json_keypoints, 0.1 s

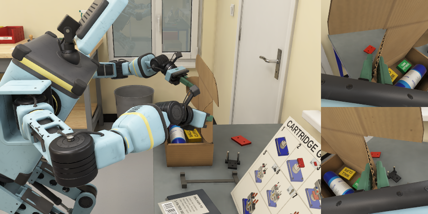R 631 -179 199, 69 64 -35, 68 -73 0, 10. L 632 184 198, 69 -64 -34, -68 -73 0, 11. Base. Camera 442 -1139 616, 3 93 -36, 100 -3 0
{"right": {"points": [548.8, -255.7, 241.5, 620.8, -168.0, 199.5, 641.4, -190.2, 199.5]}, "left": {"points": [548.8, 260.6, 239.3, 621.1, 172.7, 198.4, 642.0, 195.2, 198.4]}, "base": [0.0, 0.0, 0.000]}

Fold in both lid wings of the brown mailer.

{"right": {"points": [536.5, -238.9, 240.2, 619.6, -161.7, 198.3, 636.9, -186.2, 198.3]}, "left": {"points": [536.4, 243.6, 238.2, 619.7, 166.0, 197.3, 637.2, 190.7, 197.3]}, "base": [0.0, 0.2, 0.000]}
